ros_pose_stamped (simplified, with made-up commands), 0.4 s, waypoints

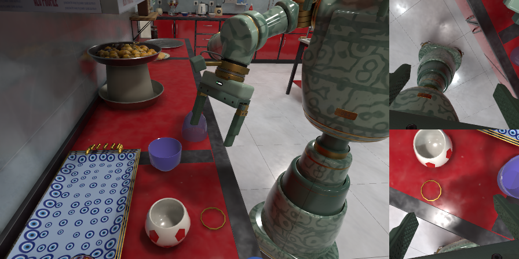R 578 -218 203, 34 -5 -94, -16 -99 0, 100. L 406 -71 455, 0 0 -100, 0 -100 0, 110. Camera 928 15 475, -65 -52 -55, -64 77 3
right_pose: {position: {x: 0.5780, y: -0.2183, z: 0.2027}, orientation: {x: 0.981, y: -0.081, z: 0.173, w: 0.013}}
right_gripper: {position: 0.1000}
left_pose: {position: {x: 0.4061, y: -0.0706, z: 0.4548}, orientation: {x: 1.000, y: 0.001, z: 0.000, w: 0.000}}
left_gripper: {position: 0.1100}

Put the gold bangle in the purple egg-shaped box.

right_pose: {position: {x: 0.5970, y: -0.2025, z: 0.1505}, orientation: {x: 0.981, y: -0.081, z: 0.176, w: 0.014}}
right_gripper: {position: 0.0749}
left_pose: {position: {x: 0.4062, y: -0.0707, z: 0.4547}, orientation: {x: 1.000, y: 0.001, z: 0.000, w: 0.000}}
